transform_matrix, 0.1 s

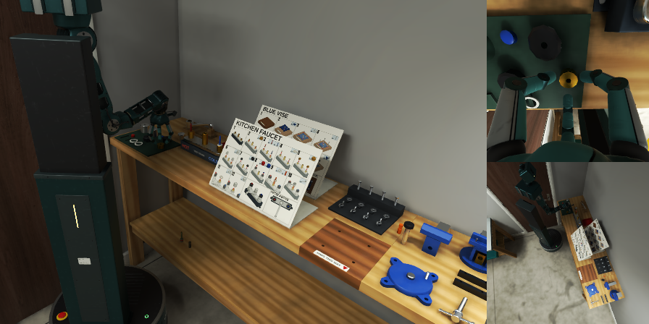R 388 -217 47, 0 0 -100, -97 -25 0, 46, tips 0 -31 152, 27 16 152, -27 16 153. Base. Camera -1285 -526 791, 89 -6 -45, -4 -100 5
matrix: 0.250 -0.968 -0.002 0.388 -0.968 -0.250 -0.001 -0.217 0.001 0.002 -1.000 0.047; gripper: 0.046; thumb: 0.000 -0.031 0.152; index: 0.027 0.016 0.152; middle: -0.027 0.016 0.153
base: 0.000 0.000 0.000

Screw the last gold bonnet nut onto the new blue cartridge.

matrix: 0.248 -0.969 -0.001 0.388 -0.969 -0.248 -0.002 -0.217 0.002 0.002 -1.000 0.045; thumb: 0.000 -0.030 0.152; index: 0.027 0.015 0.152; middle: -0.027 0.015 0.153
